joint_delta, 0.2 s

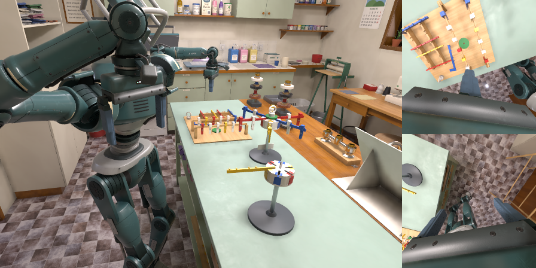R joints 144 71 -107 110 -60 116 -116, 331 -344 1290, -1 0 -100, -35 -94 0, 110. L joints 78 131 -74 112 -80 93 -18, 143 586 1123, 0 -1 -100, 0 -100 1, 0. Torso joints 492. Base. Camera 636 -726 1511, -35 83 -44, 92 40 3

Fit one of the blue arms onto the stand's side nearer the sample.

L502505483498494486495500 B500500500
